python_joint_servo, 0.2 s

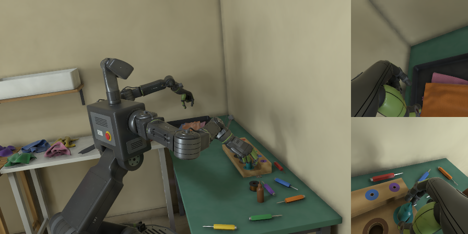R joints 92 105 -101 130 -138 82 -58, 340 -520 60, 34 3 -94, 10 -99 0, 40, tips 15 19 125, 24 74 125, 6 74 125, -10 41 66, -22 40 59. L joints 91 33 -79 67 -110 64 -152, 675 189 148, 3 -4 -100, -99 16 -4, 25, tips 15 -19 124, 15 -75 125, 6 -43 74, -10 -40 66, -21 -39 60. Torso joints 282. Base. Camera -655 -1244 663, 62 73 -29, 74 -67 -12
right.servo_j([1.611, 1.830, -1.762, 2.272, -2.410, 1.438, -1.013])
right.gripper.move(0.040)
right.move_thumb(0.015, 0.019, 0.125)
right.move_index(0.024, 0.074, 0.125)
right.move_middle(0.006, 0.074, 0.125)
right.move_ring(-0.010, 0.041, 0.066)
right.move_little(-0.022, 0.040, 0.059)
left.servo_j([1.581, 0.574, -1.379, 1.177, -1.915, 1.123, -2.654])
left.gripper.move(0.025)
left.move_thumb(0.015, -0.019, 0.124)
left.move_index(0.015, -0.075, 0.125)
left.move_middle(0.006, -0.043, 0.074)
left.move_ring(-0.010, -0.040, 0.066)
left.move_little(-0.021, -0.039, 0.060)
torso.move(0.282)
base.move(0.000, 0.000, 0.000)

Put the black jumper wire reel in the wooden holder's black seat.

right.servo_j([1.621, 1.836, -1.726, 2.278, -2.379, 1.464, -1.040])
right.gripper.move(0.041)
right.move_thumb(0.016, 0.018, 0.124)
right.move_little(-0.021, 0.039, 0.059)
left.move_index(0.016, -0.075, 0.125)
